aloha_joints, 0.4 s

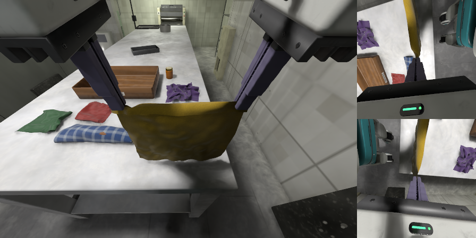R joints 128 37 -81 111 121 -104 -9, 346 -130 284, 17 0 -99, 99 -1 17, 2. L joints 129 36 -82 111 122 -103 -9, 344 123 284, 17 0 -99, -99 0 -17, 2. Torso joints 397. Base. Head 0 45. Camera 151 0 429, 71 0 -71, 0 -100 0
[2.257, 0.624, -1.439, 1.940, 2.129, -1.804, -0.155, 0.02, 2.236, 0.639, -1.417, 1.944, 2.118, -1.824, -0.159, 0.02, 0.397, 0.000, 0.000, 0.000, -0.001, 0.784]

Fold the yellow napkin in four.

[2.258, 0.623, -1.438, 1.941, 2.129, -1.804, -0.154, 0.04, 2.236, 0.639, -1.416, 1.944, 2.118, -1.824, -0.159, 0.04, 0.397, 0.000, 0.000, 0.000, -0.003, 0.783]
